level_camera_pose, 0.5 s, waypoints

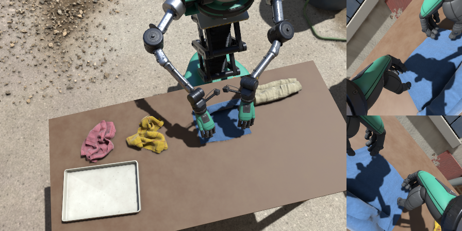R 79 1310 530, -2 100 5, 45 5 -89, 35, tips 15 21 124, 21 71 125, 4 72 125, -13 72 122, -28 74 109. L 243 1311 570, 0 100 6, 6 -6 100, 35, tips 15 -22 124, 21 -72 126, 4 -72 125, -13 -73 122, -27 -74 109. Base. Camera 2154, -6 91 42, 100 7 0
R520828383498600505545505411035t500500500i500500500m500500500r500500500l500500500 L561828392500600506506494600035t500500500i500500500m500500500r500500500l500500500 B500500500

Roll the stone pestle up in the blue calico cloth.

R520829373500600500545500411035 L564830383500600501506499600035m500500501
